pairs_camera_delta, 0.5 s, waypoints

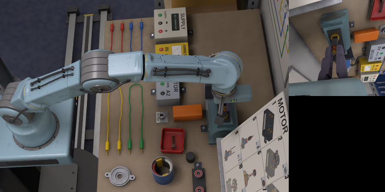R 234 33 1431, 12 53 84, -99 7 10, 8. Camera 1434, -11 -52 -84

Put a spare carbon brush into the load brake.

position x=+2 y=+6 z=+10 grip=-8
